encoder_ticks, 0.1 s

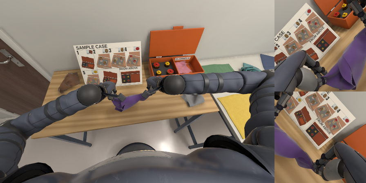R joints 65 52 -89 136 30 -75 73, 415 -126 1023, 0 0 -100, 96 27 0, 0, tips 15 39 125, 25 46 124, 6 46 126, -10 43 56, -22 42 50. L joints 41 38 -64 133 23 -91 59, 415 79 1023, 0 0 -100, -96 28 0, 0, tips 15 -33 124, 25 -49 125, 6 -47 125, -10 -43 56, -22 -42 51. Torso joints 829. Base. Head -8 58. Camera 118 -10 1526, 52 -7 -85, -14 -99 0
2784,2644,1038,3595,2391,1191,2882,0,15,39,125,25,46,124,6,46,126,-10,43,56,-22,42,50,2511,2477,1324,3564,2314,1015,2715,0,15,-33,124,25,-49,125,6,-47,125,-10,-43,56,-22,-42,51,829,0,0,2048,1958,2708

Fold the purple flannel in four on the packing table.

2784,2645,1038,3595,2392,1191,2881,0,16,35,123,24,59,126,6,59,126,-10,41,62,-21,40,56,2511,2477,1325,3565,2315,1016,2715,0,21,-77,101,16,-28,114,3,-27,112,-10,-42,56,-21,-42,51,829,0,0,2048,1958,2708
